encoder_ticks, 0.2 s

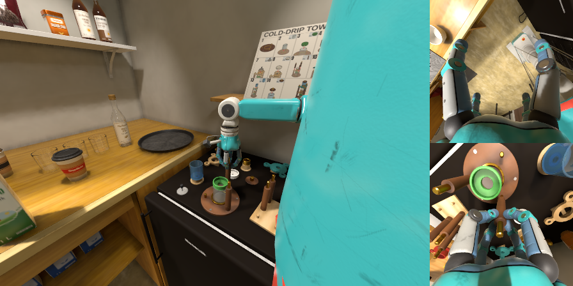R joints 0 60 -9 102 59 -88 91, 330 -502 135, -1 0 -100, 24 -97 0, 16, tips 0 -15 123, 14 0 123, 0 14 124, -16 0 123. L joints 91 38 -66 86 -84 99 -23, 478 103 428, 0 0 -100, 0 -100 0, 126, tips 0 73 123, 73 0 123, 0 -73 123, -73 0 123. Torso joints 666. Base. Head -58 25. Camera 125 -78 444, 48 -77 -42, -85 -53 0
2043,2732,1945,3208,2719,1043,3083,16,0,-15,123,14,0,123,0,14,124,-16,0,123,3082,2482,1297,3029,1097,3170,1790,126,0,73,123,73,0,123,0,-73,123,-73,0,123,666,0,0,2048,1390,2332

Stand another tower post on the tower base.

2043,2722,1935,3193,2708,1057,3076,1,0,-9,120,3,0,118,-1,3,118,-6,0,119,3082,2482,1297,3028,1097,3170,1790,126,0,73,123,73,0,123,0,-73,123,-73,0,123,666,0,0,2048,1390,2332
